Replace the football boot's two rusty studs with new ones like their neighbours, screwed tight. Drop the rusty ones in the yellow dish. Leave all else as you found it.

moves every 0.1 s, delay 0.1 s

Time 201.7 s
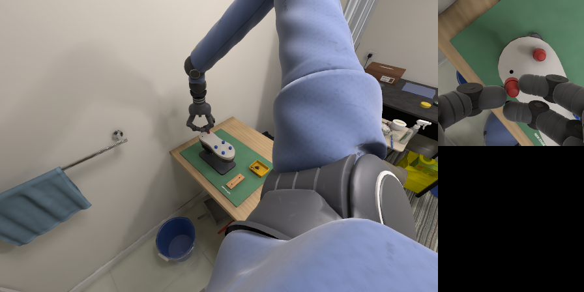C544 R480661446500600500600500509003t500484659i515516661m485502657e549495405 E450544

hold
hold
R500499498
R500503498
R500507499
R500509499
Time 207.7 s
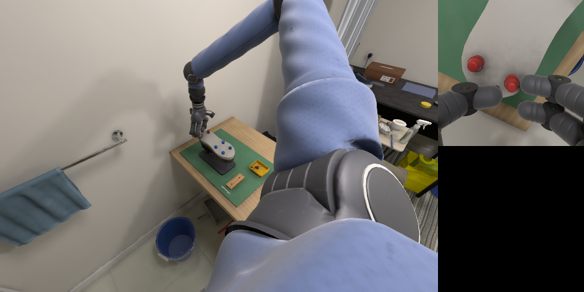C544 R478669448500600500471500404016t500479659i515519660m485518660e556513410 E450544

R500498495500450500500
R501498495500450500500
R502498496500449500500
R503498496500449500500
R503498496500450500500
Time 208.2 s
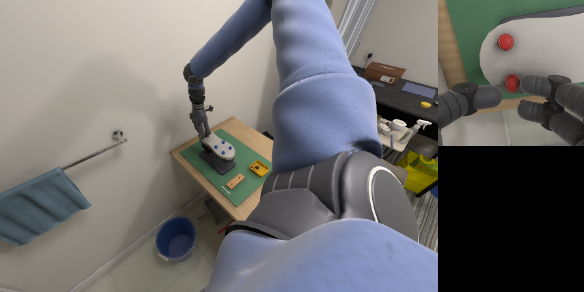C544 R478668447500600500560500420016t500479659i515519660m485518660e548504408 E450544

R503498497500450500500e483490497
R503498498500449500500
R504498498500449500500
R504498498500449500500
R503498499500450500500
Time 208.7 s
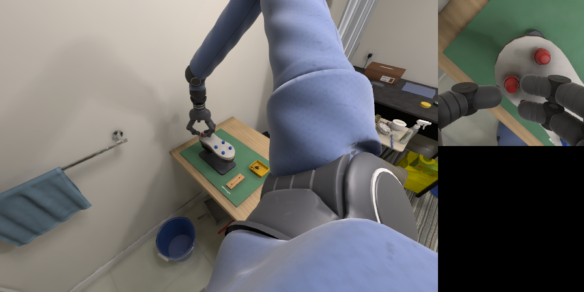C544 R480669446501600500600499504016t500479659i515519660m485518660e538495405 E450544

R503498500500450500500
R503498501500449500500
R502498501500453500500e487500499
R501499501500461500500e507510505
R502500500500474500500e515514508
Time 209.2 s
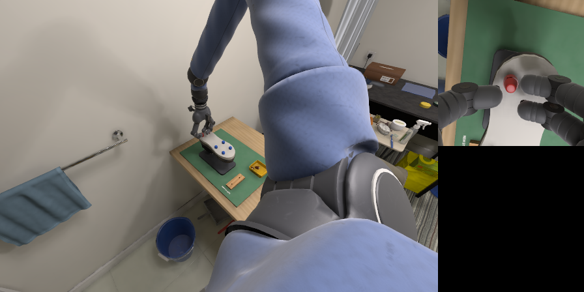C544 R482669447501600500555499583016t500479659i515519660m485518660e527489401 E450544

R502500499500489500500
hold
R499498498500500500500
hold
Rt500505500i500495500m500495500
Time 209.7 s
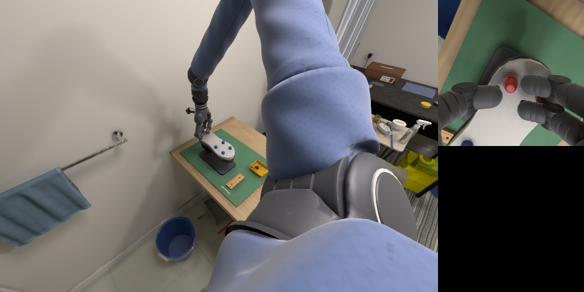C544 R482669447500600500534500594016t500479659i515519660m485518660e531491402 E450544

R500498498e507509505
R500498498500501501500t500505500i500495500m500495500e512511506
Rt500504500i500495500m500495500e511511505
R500498499500501500500t500504500i500498500m500495500e506510504
Rt500499499i500500499m500495500e502508504
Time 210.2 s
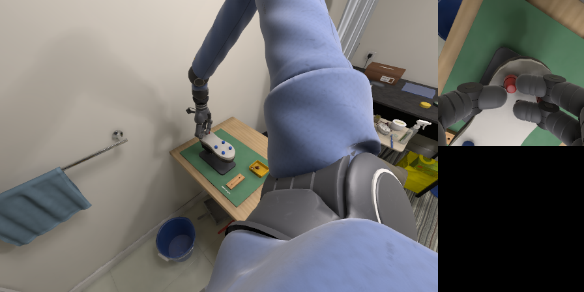C544 R482669447500600500535500594006t500485659i515514661m485513660e535493404 E450544

R499499498500503500500t500500499i500498499m500500499
R499499498500506500500t500504497i500495497m500499498
R500499498500512500500t500507496i500493496m500497497
R500498497500521500500t500509495i500491496m500495497
R500498496500532500500t500506497i500493497m500498499
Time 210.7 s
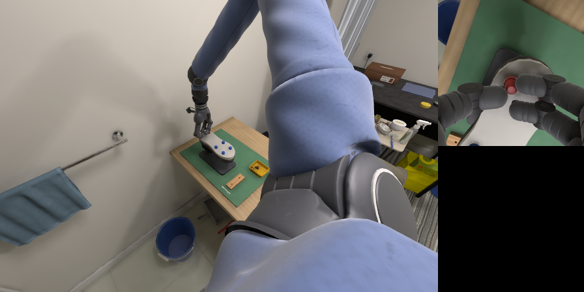C544 R481669447500600500542500591004t500485658i515514660m485509659e538494404 E450544

R499498496500543500500t500507496i500492496m500499500
R498499496500548500500t500508495i500491495m500499500
R498499496500546500500i500490495
R498499497500542500500t500509495i500489495m500497499e507514505
R498499497500543500500
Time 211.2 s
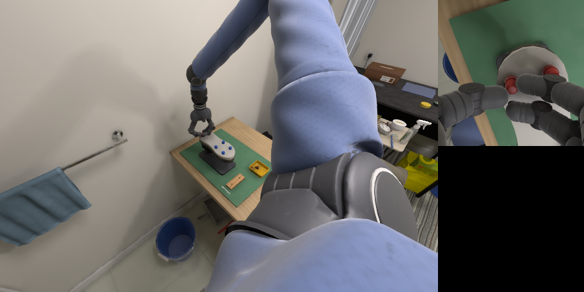C544 R480669446500600500594500533001t500486659i515514661m485505657e547501407 E450544

R497499497500546500500
R497499498500549500500
R497499498500550500500
R497499499500549500500
R497499499500549500500e509523506
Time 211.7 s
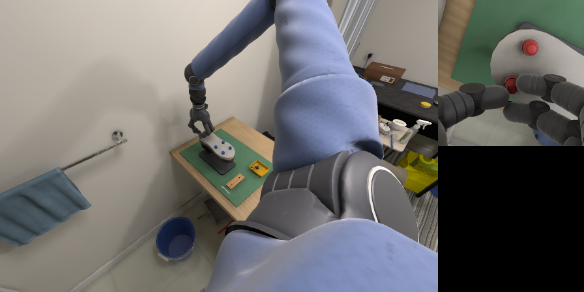C544 R479669446500600500586500448000t500486659i515514661m485503656e553507409 E450544

R498499499500550500500
R498499500500550501500
R498499500500549501500
R499499500500549500500
R499499501500550500500e505519504
